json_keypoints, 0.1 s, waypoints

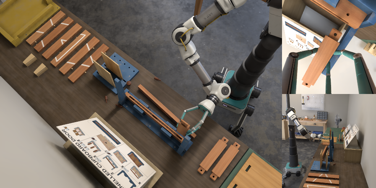R 642 -220 1017, 96 -27 -1, 27 96 0, 50, tips 0 -47 203, 22 9 199, -22 9 199. Base. Camera 949 -213 2255, -29 -23 -93, -45 89 -8
{"arm": {"points": [526.9, -188.0, 1018.4, 633.1, -253.9, 1017.3, 651.8, -186.8, 1017.4], "thumb": [0.0, -46.5, 203.1], "index": [21.6, 9.1, 199.1], "middle": [-21.9, 9.4, 199.4]}, "base": [0.0, 0.0, 0.000]}

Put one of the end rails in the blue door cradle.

{"arm": {"points": [538.5, -191.3, 1002.8, 647.0, -249.5, 1002.8, 661.5, -196.9, 1002.7], "thumb": [0.0, -19.2, 199.4], "index": [12.6, -10.4, 193.3], "middle": [-13.7, -10.0, 193.7]}, "base": [0.1, 0.4, 0.000]}
